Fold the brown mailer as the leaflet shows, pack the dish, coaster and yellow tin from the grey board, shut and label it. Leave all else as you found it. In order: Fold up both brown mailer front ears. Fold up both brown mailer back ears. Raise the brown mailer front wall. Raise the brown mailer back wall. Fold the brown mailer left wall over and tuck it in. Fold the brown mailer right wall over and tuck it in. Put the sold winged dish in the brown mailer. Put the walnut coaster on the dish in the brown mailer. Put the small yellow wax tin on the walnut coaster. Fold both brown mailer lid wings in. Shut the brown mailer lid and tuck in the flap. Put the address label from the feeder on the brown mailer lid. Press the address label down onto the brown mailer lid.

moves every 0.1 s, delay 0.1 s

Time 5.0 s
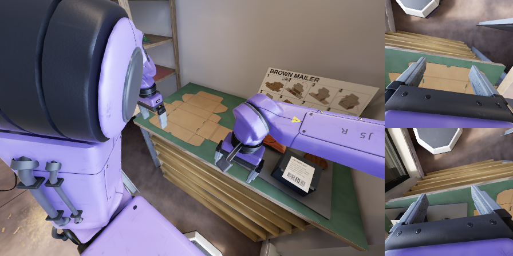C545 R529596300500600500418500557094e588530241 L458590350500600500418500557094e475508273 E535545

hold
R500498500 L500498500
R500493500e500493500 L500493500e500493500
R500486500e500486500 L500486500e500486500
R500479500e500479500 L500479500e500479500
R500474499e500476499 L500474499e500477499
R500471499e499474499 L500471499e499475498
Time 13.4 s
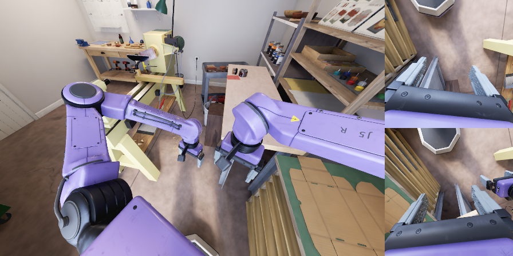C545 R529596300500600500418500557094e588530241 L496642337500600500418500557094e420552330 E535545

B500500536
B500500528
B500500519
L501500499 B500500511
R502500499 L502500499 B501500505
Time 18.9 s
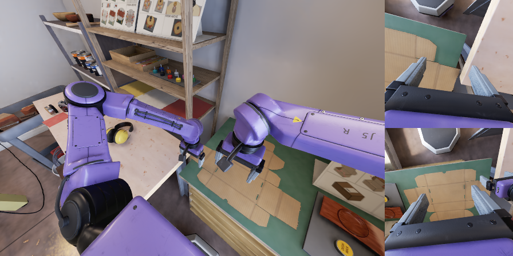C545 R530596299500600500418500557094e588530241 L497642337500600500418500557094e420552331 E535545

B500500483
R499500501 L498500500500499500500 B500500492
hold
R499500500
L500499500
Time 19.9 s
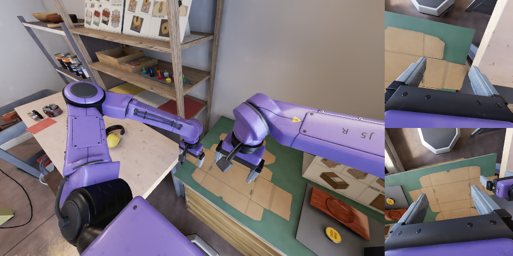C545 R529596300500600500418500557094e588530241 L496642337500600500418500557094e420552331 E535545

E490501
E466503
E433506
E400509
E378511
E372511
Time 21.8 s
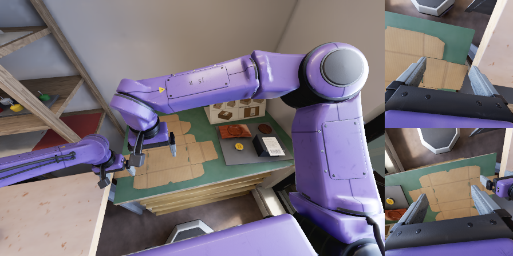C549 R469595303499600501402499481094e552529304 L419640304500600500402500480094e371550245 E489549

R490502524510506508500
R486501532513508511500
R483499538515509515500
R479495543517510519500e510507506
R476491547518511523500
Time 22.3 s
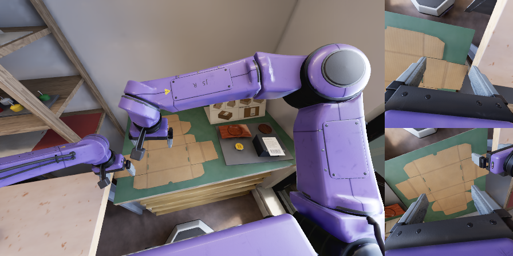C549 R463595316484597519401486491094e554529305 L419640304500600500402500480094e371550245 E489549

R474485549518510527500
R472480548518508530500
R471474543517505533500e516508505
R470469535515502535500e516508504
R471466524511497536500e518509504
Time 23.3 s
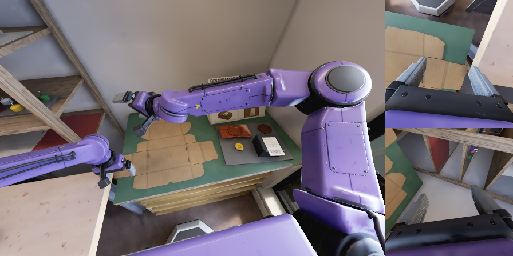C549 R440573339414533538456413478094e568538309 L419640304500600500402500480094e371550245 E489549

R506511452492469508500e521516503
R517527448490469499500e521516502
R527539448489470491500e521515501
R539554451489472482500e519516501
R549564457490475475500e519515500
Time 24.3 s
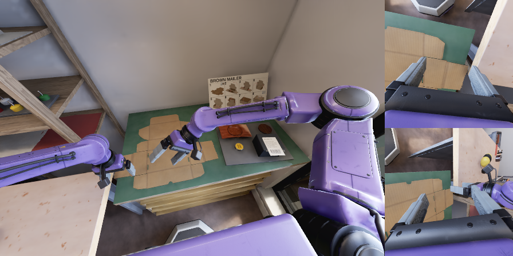C549 R473613306436570467436428472094e586551310 L419640304500600500402500480094e371550245 E489549

R568552517509504464500e512508497
R565543522511506467500e510507497
R559535525512508471500e509507497
R552527525513508475500e509506497
R545520524513508479500e505506498
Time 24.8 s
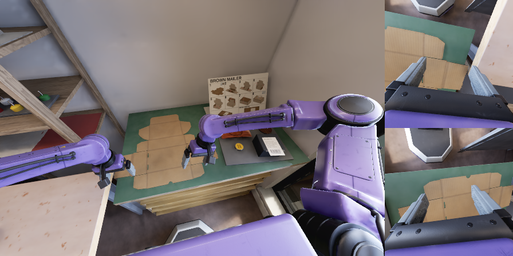C549 R502635314477596482408473472094e592556308 L419640304500600500402500480094e371550245 E489549

R537514522512507483500e505504498
R529509518510506487500e502503499
R521506513508504490500e503501499
R513503508505503494500e500501500
R506502504
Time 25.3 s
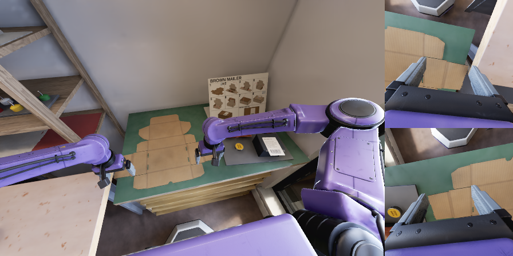C549 R516640323498600499402498479094e595558307 L419640304500600500402500480094e371550245 E489549

hold
hold
hold
R499513500500500499460 L501514499500500500460
R499527500500499499460 L502528498500500500460
R499538500500499500460e491519509 L502538497500500500460
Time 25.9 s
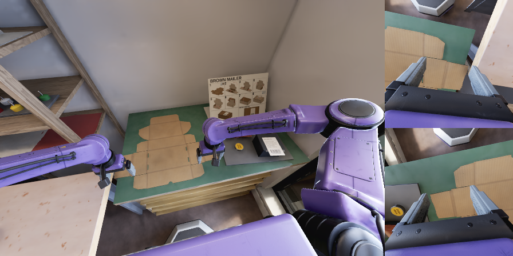C549 R517641324500600500402500480073e594558308 L419641304500600500402500480089e371551246 E489549

R499539501500500500460e493520508 L501539498500500500460e502515516
R499539500500500500467e492520508 L501539499500500500460
R500537499e491519507 L501537499501500500481
R500529499 L500529499
R500521500 L500521499
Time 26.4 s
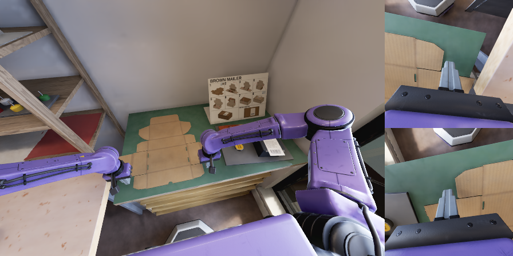C549 R517659323501600499402501479000e590567311 L420659303500600499402500480000e372557254 E489549

R500513500 L500513500
R500510499 L500510500
L500506500
R500503500
hold
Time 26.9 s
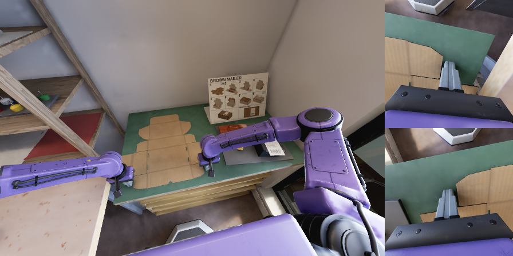C549 R517666324501600500402501479000e588570313 L420665303500600500402500480000e373559257 E489549

hold
R497503499 L503504501
R493503499 L506504501
R491503498 L509504502
R490503498 L509503502
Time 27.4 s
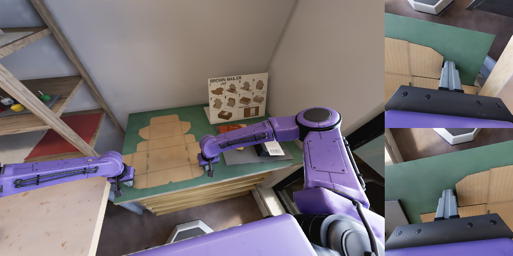C549 R516666324501600500402501479000e588569314 L421665304499600500402499480000e373559258 E489549

R493501500500500501500 L508502502
R495500501 L505501502
R497496501499500504500 L504497502501499496500
R497492501499500507500 L504493502501500493500
R496487500498500510500 L505487502502500490500
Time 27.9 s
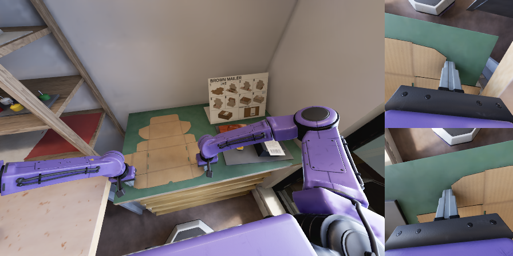C549 R515665323500600500402500479000e587569313 L422665304501600500402501480000e375558258 E489549

R494483498498500511500e521503489 L507483501503500488500
R492482497498500512500 L508482501503500487500
R490482497497500513500 L510483501503500487500e488509475
R490486498497500512500 L510486502502500489500
R492491498498500509500 L509492502501500492500
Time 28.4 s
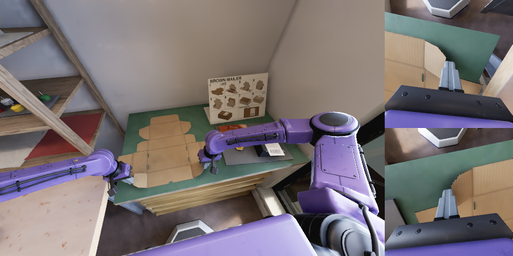C549 R512658323483598497404483480000e596570309 L424658304517598504404518480000e369560248 E489549

R500503500500500503500 L501503500500500497500
R508514501501500497500 L493513499499500502500
R512521502501500493500 L488521498499500507500
R512521502501500491500 L488522498498500509500
R509516502501500491500 L492517497498500508500
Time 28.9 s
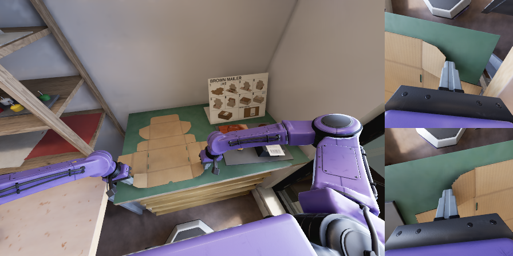C549 R514662323484599497403484480000e598571307 L422662304516599504403517480000e368562247 E489549

R505509501502500493500 L495509498499500506500
R502504501 L498503499500500504500
R501501500
hold
hold
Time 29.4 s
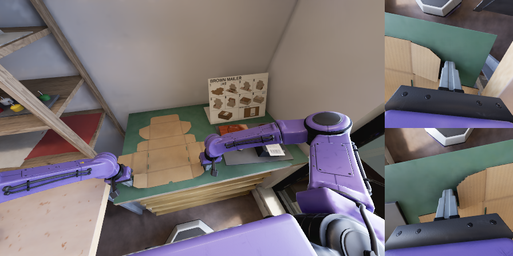C549 R516665323492600499402491480000e594571310 L421665303509600502402509480000e370561252 E489549

R495500500 L506499502
R490498499e493503504 L511498504500500499500
R488494498499500505500 L513494504501500494500
R489489498497500511500 L511490504502500489500
R487484497496500516500 L513485503503500485500e488511476
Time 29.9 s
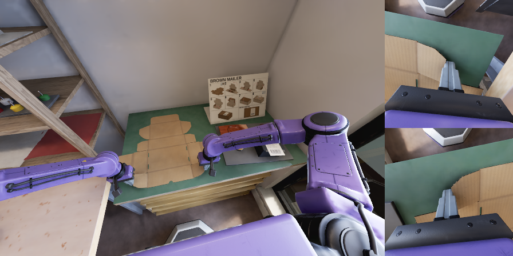C549 R514664323489599498403489480000e593572310 L424664304512599503403513480000e371560253 E489549

R483482496497500517500 L517483503503500484500
R480484495497500515500 L520484504503500485500
R477486495497499512500 L523486505502500487500
R476487496 L525487506
R474488495500500501500 L527488505500500499500
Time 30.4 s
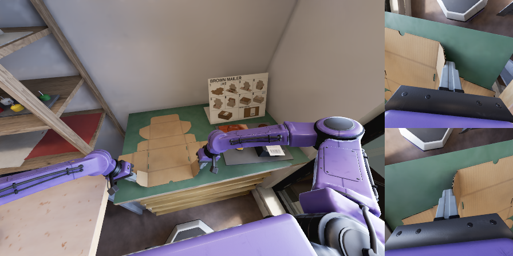C549 R506656321467594493408467481000e599573306 L431656306533594507408534481000e367564245 E489549

R471494494501500494500e467492520 L529494505499500506500
R470502493502500489500e453491525 L530502506498500512500e526481546
R471511494503500485500e443492525 L528511506497500515500e537481555
R476518496504500483500e438493521 L524518506497500517500e544485556
R483524497504500482500e439498516 L517524504496500518500e547490552
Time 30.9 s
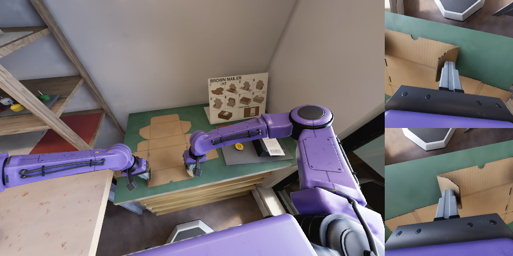C549 R493656319481598496404481480000e583569315 L444656309519598504404520480000e376557261 E489549

R489526498504500483500e445502510 L511526502497500518500e545498545
R494519498503500488500e464503505 L506519500498500512500e530501528
Le514501512
hold
hold
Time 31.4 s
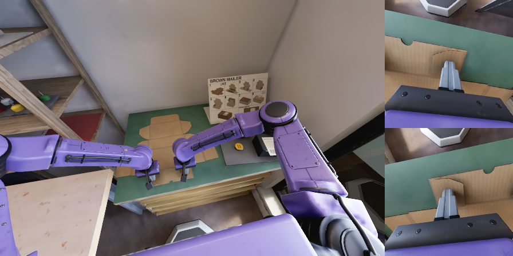C549 R489664319501600501402501480000e562569320 L448664310499600501402499479000e393554279 E489549

R502492501 L501492500
R505480502 L500481500
R512471504 L492471500
R520470504e526484494 L483470497e481486477
R528477505e533489492 L473477493e475492472
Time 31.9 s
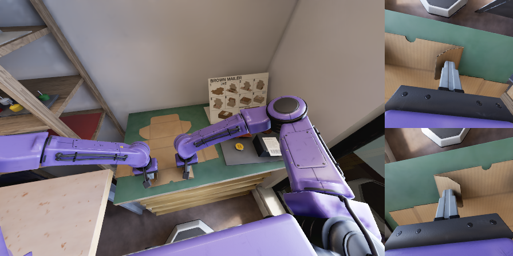C549 R492657319500600500402500479000e565564319 L447657309500600500402500479000e392550275 E489549

R533484509e537494491 L466485495e473497470
R535494522e534499491 L459494506e476504474
R532500537e528504492 L456500521e482509482
R523506549e514509497 L460505535e492513496
R513508555e501512501 L466508545e501514509
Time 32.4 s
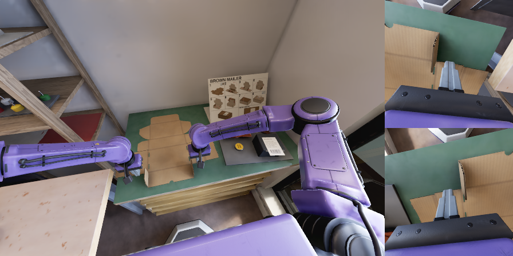C549 R506652329500600500402500479000e580562315 L430652313501600501402501479000e381550264 E489549

R505509557e490513505 L472509550e508515518
R502510557e485514507 L475510552e512516522
R500510557e481515508 L476510552e514518523
R500510556e477517508 L477510551e516521525
R498514555e472520508 L480514551e519525526
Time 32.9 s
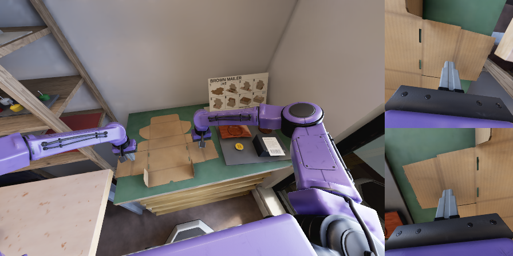C549 R509656355500600499402500479000e577568317 L417656335500600499402500479000e384557270 E489549

R496519551e468523507 L483519548e522530528
R495523539e470524505 L489524537
R496524524 L494524524
R497517511 L498516511
L500507504
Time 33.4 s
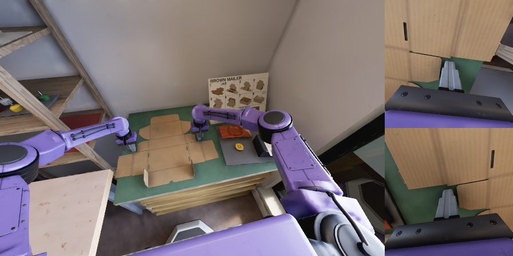C549 R508666372501600499402500479000e564578319 L411666352501600499402500480000e392569280 E489549

hold
hold
R495503501 L504504502
R492503501500499500500 L507504503
R490503500 L510504504
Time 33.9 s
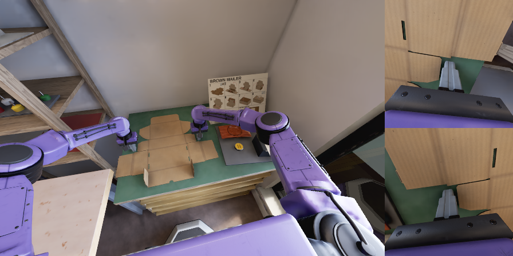C549 R507666374501600500402501479000e563580320 L410666353500600500402500480000e393570283 E489549

R490503500 L511504504
R493502500 L508503503
R495500500 L506501502
R496496500499500503500 L504498502501499497500
R496492500499500506500 L504493502501500494500
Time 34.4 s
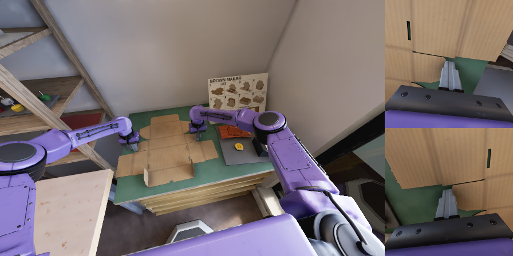C549 R505666373501600500402501479000e561579320 L413666354499600500402499480000e395570283 E489549

R495487499498500510500 L505488501502500491500
R494484498498500511500 L507483500503500488500
R492482497497500513500 L510482500503500487500
R489482497497500513500e515501498 L511482502503500487500
R489485497498500511500e512503499 L511486503502500489500
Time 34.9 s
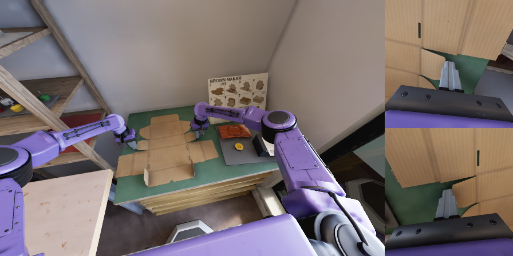C549 R504660373486599497403486479000e567578320 L414660354514599503403514479000e390569279 E489549

R491491498498500508500 L509491502502500492500
R499503499499500503500 L502503501500500497500
R507514501500500497500 L494513499499500503500
R511521502501500493500 L490521498498500507500e505507504
R511522503502500491500 L489522497498500509500e506506505
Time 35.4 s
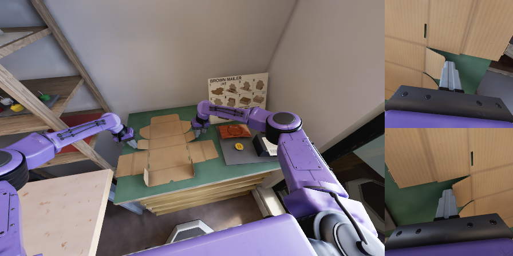C549 R504659373481598496404481479000e570579319 L414659354519598504404519480000e388570277 E489549

R508516502502500492500 L492517498498500508500e507505506
R505509501502500493500 L495509498499500507500e506500505
R502503500
L500501499
hold
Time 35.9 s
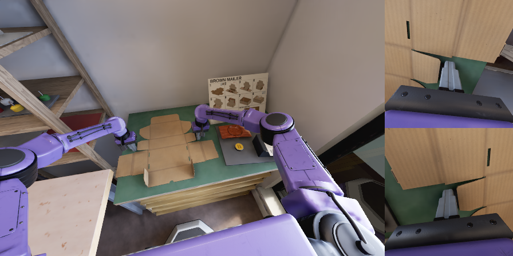C549 R506665374492600498403491479000e566580319 L411665353509600502403509479000e390571280 E489549

hold
R495499499 L506500502
R490497498 L511498504500500499500
R488494498499500505500 L513494504501500495500
R489490499498500511500 L511489503502500489500
R487486497497500516500 L514485503503500485500
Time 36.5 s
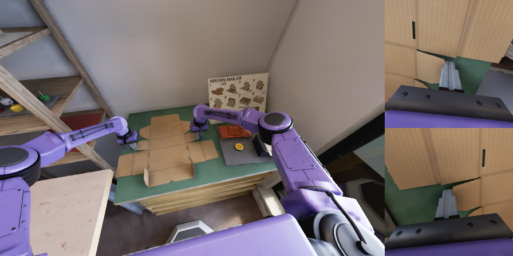C549 R504664373491600498403490479000e565580319 L414665354510599502403510479000e391571280 E489549

R483483496496500517500 L517483504504500483500
R479484495496500515500e511506497 L521484504503500485500
R476486494497499512500 L524486505503500487500
R475488494 L525488506
R473488494500500501500 L526488506500500499500
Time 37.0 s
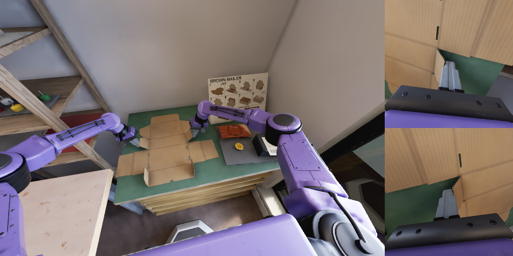C549 R497657372469595494407468480000e571581319 L421657356532595507408533480000e387572277 E489549

R471494493501500494500 L530494506499500506500
R470502493502500489500 L531501506498500512500e526492520
R471511494503500485500 L529511506497500516500
R475518495504500482500 L524518506496500518500
R482525497504500481500 L517525504496500519500
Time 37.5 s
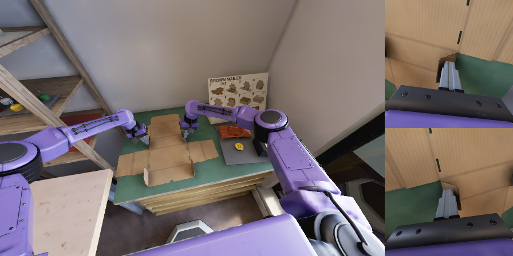C549 R484655369478597495405477480000e558578320 L434655359522597505405523480000e395569283 E489549

R489527498504500482500e453513492 L511526502496500517500
R495520499503500488500e470512493 L505519501498500512500
Re486508497
hold
hold
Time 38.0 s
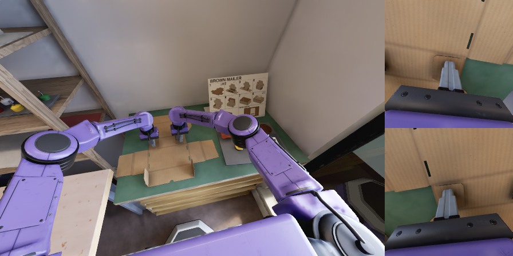C549 R479664369500600500402500479000e540581318 L439664360500600501402500479000e410570291 E489549

hold
R502492500 L500493500
R504481501 L497482499
R512472503 L490472498
R519471504 L482470495e482482490
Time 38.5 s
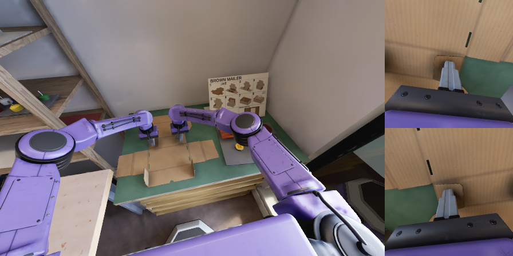C549 R480660368500600500402500479000e542579318 L438660359500600500402500479000e409568290 E489549

R528476505 L473476493e478487488
R533482504501500500510 L468482491500501500510e475489485
R534482490503500500508e548479501 L475480482500504499507e471485480
R531479471508500501522e557470496 L488475473502509498514
R520479453516500503500e557465491 L507477470505519497500
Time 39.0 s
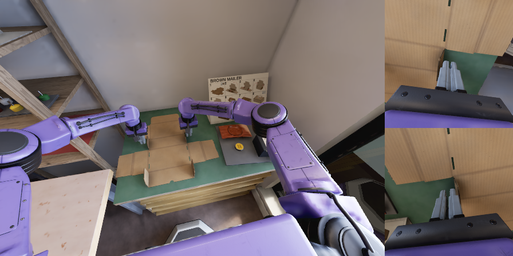C549 R493650367500600503402501479006e556570319 L427649354501600501402501482005e399561283 E489549

R509483443524500505530e547464487 L521484474507529495513
R501488439528500506500e532468487 L529492479508535494500
R499492440528500506500e516475490 L530496483509537494513
R500497441528500506500e502484495 L530498485509537494500
R502502441528499506500e485494501 L531498486509537493509
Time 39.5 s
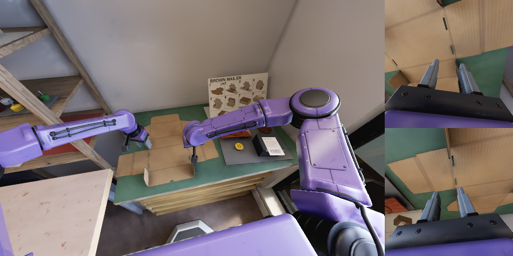C549 R497643343493591542402501480038e575555315 L437643344511599511405508530043e387557275 E489549

R503512444529499506500e469508510 L531501488509536493500
R503522451528500507497e454529515 L531505490510536493503
R500538469523500507500e461559515 L529512495510536493500
R498548486517500505500e479577510 L528518499509537493504e498515501
R499539497510500503500e496561503 L527522503509537494500e504527507
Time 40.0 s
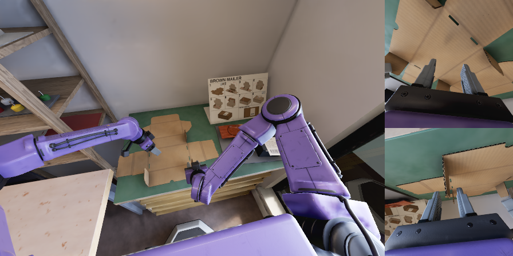C549 R498652322485565575402501479035e563563320 L451646340529595514439507579059e383564273 E489549

R501521499504500501500 L528524504509535494500e507531510
L529532503507527495500e512536512
L526538503505517497500e516530514
L518530502
R500500501
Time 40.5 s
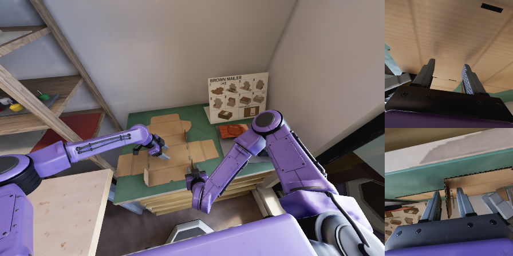C549 R498660321484560578402500479035e561579320 L463659341541591508479501598059e388577278 E489549

L502503501501500500500
L500500500
hold
R500500500500500500465 L500501500
L503508501
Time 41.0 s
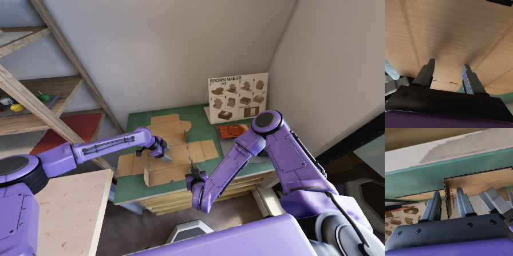C549 R498660321484560578402500479034e561579320 L464661341541591509479500598059e390579279 E489549

L505514502
L504513501
R500500501499500499500
R501498503491500498500e516496498
R501496506482500496500e527485498
